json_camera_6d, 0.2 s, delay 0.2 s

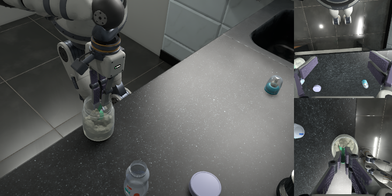R -113 -2 741, -14 74 65, -73 -53 44, 9. L 32 -373 903, -9 71 70, 73 -43 53, 120. Camera 655, 9 -71 -70
{"right": {"position": [-0.113, -0.002, 0.741], "rotation": [-0.669, 0.412, -0.618, -0.729, -0.526, 0.438], "gripper": 0.009}, "left": {"position": [0.032, -0.373, 0.903], "rotation": [-0.679, -0.555, 0.480, 0.728, -0.429, 0.535], "gripper": 0.120}}

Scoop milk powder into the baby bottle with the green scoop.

{"right": {"position": [-0.105, -0.046, 0.707], "rotation": [-0.672, 0.430, -0.602, -0.729, -0.526, 0.437], "gripper": 0.000}, "left": {"position": [0.032, -0.373, 0.903], "rotation": [-0.679, -0.555, 0.481, 0.728, -0.428, 0.535], "gripper": 0.120}}
